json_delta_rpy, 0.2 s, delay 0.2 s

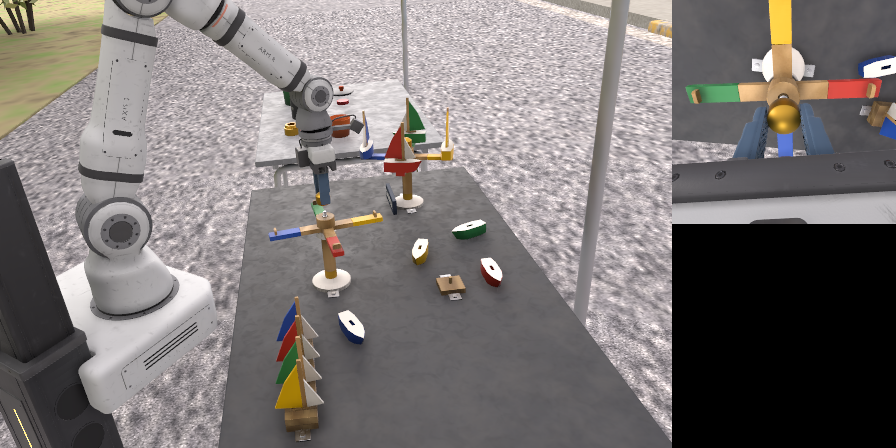R 439 -187 223, 0 -1 -100, -66 -75 0, 31. Base. Camera -477 -873 737, 72 52 -46, 55 -83 -9

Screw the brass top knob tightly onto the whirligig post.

{"arm": {"position": {"x": 0.7, "y": 0.6, "z": -7.6}, "rotation": {"roll": 0.4, "pitch": 0.3, "yaw": 0.1}, "grip": 0.00}}
